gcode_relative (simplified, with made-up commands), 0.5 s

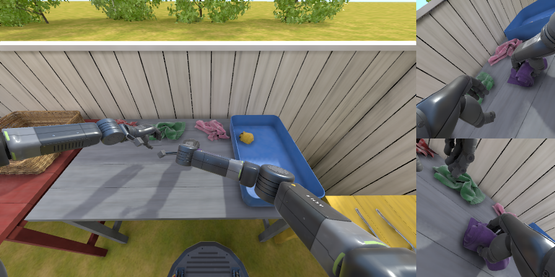R 554 101 811, 21 0 -98, 98 3 21, 20, tips 15 28 125, 21 64 125, 4 63 125, -12 58 121, -28 59 109. L 558 261 891, 15 -8 -99, -87 46 -17, 40, tips 15 -19 125, 21 -74 126, 4 -75 126, -12 -75 122, -28 -77 109. Base. Head 0 43. Camera 95 3 1387, 70 0 -71, 0 -100 0

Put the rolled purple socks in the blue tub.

T1 G91 G1 X2.0 Y-10.7 Z32.4 A0.4 B-1.4 C-0.5 S18.0
T2 G91 G1 X0.0 Y0.0 Z0.0 A0.0 B0.0 C0.0 S40.7
